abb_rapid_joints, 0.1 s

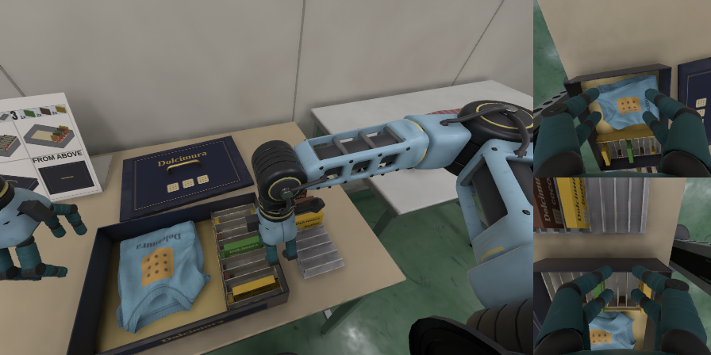R joints 94 44 -96 130 -90 86 86, 338 -106 112, 0 0 -100, -100 0 0, 25, tips 18 -20 131, 19 21 131, -19 20 131, -19 -20 131. L joints 102 69 -90 120 -81 97 42, 403 263 191, 0 0 -100, 99 -17 1, 59, tips 18 38 131, 19 -38 131, -19 -38 131, -19 38 131. Torso joints 653. Base. Head -17 46. Camera 130 -24 554, 66 -21 -72, -30 -95 0
T_ROB_R: MoveAbsJ [94.3,44.1,-95.6,130.4,-89.6,86.0,86.0], vmax, fine, tool0;
T_ROB_R: g_MoveTo 24.8;
T_ROB_R: Set_thumb [18.4,-20.4,131.1];
T_ROB_R: Set_index [18.6,20.6,131.2];
T_ROB_R: Set_middle [-18.6,20.2,130.8];
T_ROB_R: Set_ring [-18.6,-20.3,131.0];
T_ROB_L: MoveAbsJ [102.0,69.2,-89.7,120.3,-80.7,97.4,42.1], vmax, fine, tool0;
T_ROB_L: g_MoveTo 59.1;
T_ROB_L: Set_thumb [18.4,37.6,131.0];
T_ROB_L: Set_index [18.6,-37.7,131.3];
T_ROB_L: Set_middle [-18.6,-37.6,130.9];
T_ROB_L: Set_ring [-18.6,37.8,131.3];
Set_torso [652.7];
Set_base [0.0,0.0,0.0];
Set_head [-17.4,46.1];

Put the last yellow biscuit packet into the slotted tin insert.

T_ROB_R: MoveAbsJ [94.1,50.2,-95.9,124.4,-89.8,86.5,74.1], vmax, fine, tool0;
T_ROB_R: Set_thumb [18.4,-20.5,131.0];
T_ROB_R: Set_index [18.6,20.2,131.2];
T_ROB_R: Set_middle [-18.6,20.3,130.8];
T_ROB_R: Set_ring [-18.6,-20.1,130.9];
T_ROB_L: g_MoveTo 59.6;
T_ROB_L: Set_thumb [18.4,37.8,131.0];
T_ROB_L: Set_index [18.6,-38.0,131.3];
T_ROB_L: Set_middle [-18.6,-38.0,130.9];
T_ROB_L: Set_ring [-18.6,38.2,131.3];
Set_base [0.0,-0.1,0.0];
